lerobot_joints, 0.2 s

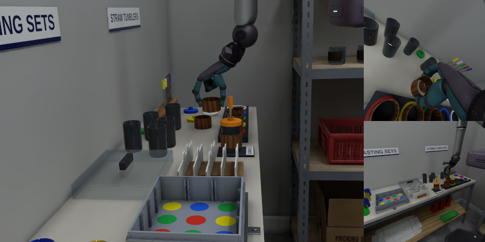R joints 9 65 2 113 11 -35 -8, 502 -61 104, -1 -4 -100, 97 -23 0, 52, tips 15 12 124, 24 78 125, 7 79 125, -10 42 56, -22 42 51. Torso joints 899. Base. Camera 373 1251 385, 16 -95 -25, -99 -16 -5
{"j1.pos": 9.2, "j2.pos": 65.0, "j3.pos": 2.0, "j4.pos": 112.7, "j5.pos": 10.9, "j6.pos": -35.1, "j7.pos": -7.6, "grip.pos": 54, "thumb_x.pos": 15.0, "thumb_y.pos": 11.6, "thumb_z.pos": 124.3, "index_x.pos": 23.6, "index_y.pos": 78.0, "index_z.pos": 125.4, "middle_x.pos": 6.6, "middle_y.pos": 79.2, "middle_z.pos": 125.0, "ring_x.pos": -10.2, "ring_y.pos": 41.8, "ring_z.pos": 56.1, "little_x.pos": -21.8, "little_y.pos": 41.5, "little_z.pos": 50.9, "t1.pos": 898.5, "forward.pos": 0.0, "left.pos": 0.0, "turn_left.pos": 0.0}

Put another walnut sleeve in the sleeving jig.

{"j1.pos": 17.9, "j2.pos": 63.2, "j3.pos": -0.3, "j4.pos": 115.3, "j5.pos": 2.2, "j6.pos": -35.5, "j7.pos": -7.1, "grip.pos": 39, "thumb_x.pos": 15.7, "thumb_y.pos": 26.4, "thumb_z.pos": 122.5, "index_x.pos": 22.8, "index_y.pos": 70.7, "index_z.pos": 124.2, "middle_x.pos": 6.5, "middle_y.pos": 71.3, "middle_z.pos": 123.3, "ring_x.pos": -10.0, "ring_y.pos": 41.7, "ring_z.pos": 56.5, "little_x.pos": -21.3, "little_y.pos": 41.2, "little_z.pos": 51.5, "t1.pos": 898.5, "forward.pos": 0.0, "left.pos": 0.1, "turn_left.pos": 0.0}
